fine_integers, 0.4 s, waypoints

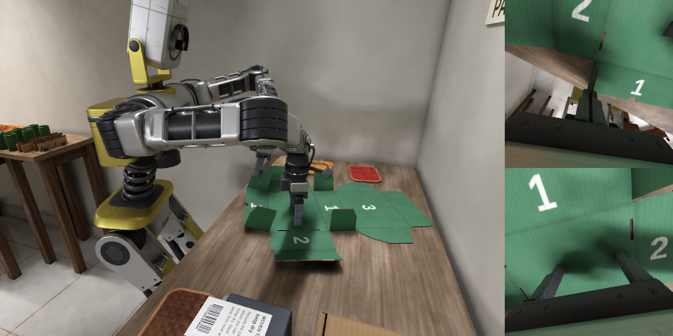R 424 -42 15, 0 0 -100, 5 -100 0, 96. L 301 106 77, -29 -1 -96, 5 -100 0, 2. Base. Camera 351 -780 465, -7 92 -38, 100 6 -3
42380,-4242,1500,-31405,-758,-21,9568,30111,10588,7741,31031,782,-4614,235,0,0,0

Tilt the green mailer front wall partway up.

42285,-4347,700,-31411,-882,52,9603,34100,10678,8451,30238,866,-7777,441,-17,0,-4
